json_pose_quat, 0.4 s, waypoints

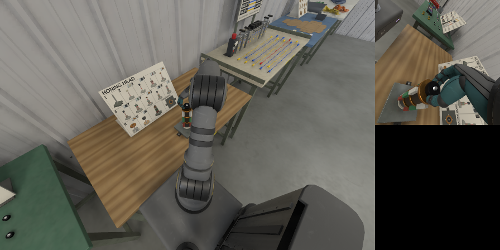R 363 -267 202, 0 0 -100, 48 88 -1, 29, tips 11 16 104, 20 58 106, 5 57 105. Base. Camera -9 104 721, 42 -43 -80, -72 -70 0
{"arm": {"position": [0.363, -0.267, 0.202], "rotation": [0.001, -0.245, -0.969, 0.002], "gripper": 0.029, "thumb": [0.011, 0.016, 0.104], "index": [0.020, 0.058, 0.106], "middle": [0.005, 0.057, 0.105]}, "base": [0.000, 0.000, 0.000]}

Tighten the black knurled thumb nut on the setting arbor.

{"arm": {"position": [0.363, -0.269, 0.203], "rotation": [0.001, -0.695, -0.719, 0.000], "gripper": 0.014, "thumb": [0.015, 0.031, 0.101], "index": [0.019, 0.050, 0.104], "middle": [0.005, 0.051, 0.103]}, "base": [-0.001, 0.000, 0.000]}
